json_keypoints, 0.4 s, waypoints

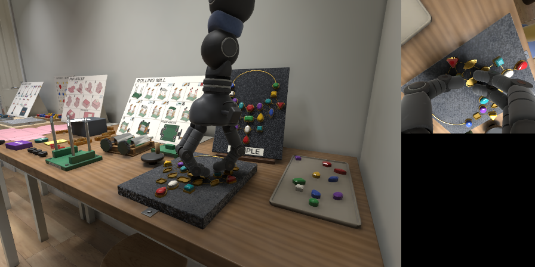R -18 -669 34, 1 8 -100, 17 98 8, 15, tips 0 -18 156, 15 19 159, -15 20 160. Base. Camera -388 -424 228, 84 -50 -23, -51 -86 -1
{"arm": {"points": [-19.3, -678.6, 154.0, -21.3, -685.8, 32.9, -15.3, -651.4, 35.9], "thumb": [0.0, -18.2, 155.6], "index": [15.2, 18.8, 159.5], "middle": [-15.2, 19.9, 160.3]}, "base": [0.0, 0.0, 0.000]}

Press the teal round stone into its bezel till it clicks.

{"arm": {"points": [-33.8, -685.9, 166.1, -36.2, -703.6, 46.2, -30.1, -668.8, 46.1], "thumb": [0.0, -19.2, 159.0], "index": [15.2, 18.8, 160.5], "middle": [-15.2, 19.0, 160.3]}, "base": [0.0, 0.1, -0.001]}
